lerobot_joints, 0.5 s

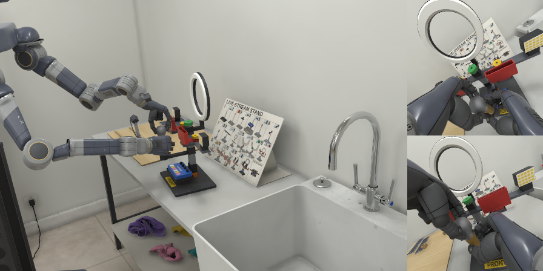R joints 23 39 -61 55 106 -30 -6, 610 33 203, -6 90 -42, 100 6 0, 17, tips 13 30 124, 18 62 126, 3 62 125, -14 57 122, -27 58 109. L joints -8 54 -41 62 -3 -97 73, 609 35 259, -1 0 -100, -81 -58 0, 34, tips 15 -22 124, 23 -71 125, 6 -71 125, -10 -40 62, -21 -39 56. Torso joints 745. Base. Camera 806 -1560 828, -2 93 -36, 100 -1 -8
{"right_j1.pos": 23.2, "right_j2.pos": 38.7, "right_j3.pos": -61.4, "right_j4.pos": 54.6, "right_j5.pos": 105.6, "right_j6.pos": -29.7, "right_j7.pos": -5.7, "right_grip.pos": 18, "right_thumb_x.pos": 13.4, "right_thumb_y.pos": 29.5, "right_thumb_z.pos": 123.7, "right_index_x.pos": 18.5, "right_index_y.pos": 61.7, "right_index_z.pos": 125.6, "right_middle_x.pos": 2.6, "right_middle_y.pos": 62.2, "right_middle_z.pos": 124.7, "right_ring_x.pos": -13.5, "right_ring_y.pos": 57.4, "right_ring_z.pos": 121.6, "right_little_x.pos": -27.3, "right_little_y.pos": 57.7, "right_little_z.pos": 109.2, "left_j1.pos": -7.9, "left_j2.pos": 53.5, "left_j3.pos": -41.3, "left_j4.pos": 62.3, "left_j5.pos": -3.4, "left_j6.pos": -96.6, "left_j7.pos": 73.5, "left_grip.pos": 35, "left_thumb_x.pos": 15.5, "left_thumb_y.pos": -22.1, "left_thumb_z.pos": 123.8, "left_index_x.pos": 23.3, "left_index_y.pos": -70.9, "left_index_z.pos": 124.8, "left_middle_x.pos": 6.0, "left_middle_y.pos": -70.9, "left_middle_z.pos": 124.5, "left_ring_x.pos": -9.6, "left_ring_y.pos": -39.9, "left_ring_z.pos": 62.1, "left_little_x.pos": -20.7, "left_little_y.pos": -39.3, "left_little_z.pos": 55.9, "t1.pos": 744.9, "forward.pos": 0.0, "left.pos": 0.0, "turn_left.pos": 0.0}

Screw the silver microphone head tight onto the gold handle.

{"right_j1.pos": 23.2, "right_j2.pos": 38.7, "right_j3.pos": -61.3, "right_j4.pos": 54.5, "right_j5.pos": 105.7, "right_j6.pos": -29.9, "right_j7.pos": -5.8, "right_grip.pos": 3, "right_thumb_x.pos": 16.1, "right_thumb_y.pos": 61.8, "right_thumb_z.pos": 109.9, "right_index_x.pos": 19.7, "right_index_y.pos": 39.1, "right_index_z.pos": 116.4, "right_middle_x.pos": 4.2, "right_middle_y.pos": 53.5, "right_middle_z.pos": 121.2, "right_ring_x.pos": -13.3, "right_ring_y.pos": 56.3, "right_ring_z.pos": 121.4, "right_little_x.pos": -27.1, "right_little_y.pos": 58.4, "right_little_z.pos": 109.2, "left_j1.pos": 11.6, "left_j2.pos": 48.6, "left_j3.pos": -45.2, "left_j4.pos": 73.9, "left_j5.pos": 29.3, "left_j6.pos": -72.2, "left_j7.pos": 7.6, "left_grip.pos": 20, "left_thumb_x.pos": 15.7, "left_thumb_y.pos": -34.8, "left_thumb_z.pos": 121.3, "left_index_x.pos": 22.6, "left_index_y.pos": -64.5, "left_index_z.pos": 123.8, "left_middle_x.pos": 6.0, "left_middle_y.pos": -66.8, "left_middle_z.pos": 123.2, "left_ring_x.pos": -9.6, "left_ring_y.pos": -40.3, "left_ring_z.pos": 57.8, "left_little_x.pos": -21.0, "left_little_y.pos": -40.3, "left_little_z.pos": 52.2, "t1.pos": 743.7, "forward.pos": -0.1, "left.pos": 0.1, "turn_left.pos": 0.0}
